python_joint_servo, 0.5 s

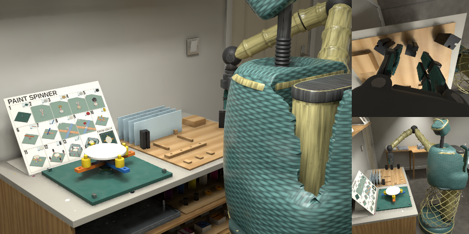R joints 146 49 21 111 115 62 -37, 675 -401 126, 2 -4 -100, -95 31 -3, 48. Torso joints 613. Base. Camera -879 1063 731, 77 -57 -29, -60 -80 -1
arm.servo_j([2.545, 0.848, 0.362, 1.939, 1.999, 1.075, -0.637])
arm.gripper.move(0.048)
torso.move(0.613)
base.move(0.000, 0.000, 0.000)

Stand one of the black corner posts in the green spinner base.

arm.servo_j([2.527, 0.897, 0.377, 1.920, 2.016, 1.094, -0.672])
